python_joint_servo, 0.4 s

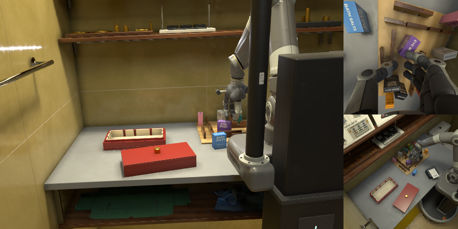R joints 6 15 10 122 -16 37 -1, 548 18 118, 19 0 -98, 98 -1 19, 15, tips 0 -19 174, 30 19 177, 0 19 177, -30 19 177. Torso joints 720. Camera -865 492 606, 95 -11 -31, -13 -99 -4
arm.servo_j([0.113, 0.264, 0.173, 2.131, -0.273, 0.649, -0.021])
arm.gripper.move(0.015)
arm.move_thumb(0.000, -0.019, 0.174)
arm.move_index(0.030, 0.019, 0.177)
arm.move_middle(0.000, 0.019, 0.177)
arm.move_ring(-0.030, 0.019, 0.177)
torso.move(0.720)

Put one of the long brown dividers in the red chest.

arm.servo_j([0.201, 0.371, 0.133, 2.016, -0.235, 0.529, -0.052])
arm.gripper.move(0.019)
arm.move_thumb(0.000, -0.022, 0.176)
arm.move_index(0.030, 0.020, 0.178)
arm.move_middle(0.000, 0.020, 0.178)
arm.move_ring(-0.030, 0.020, 0.178)
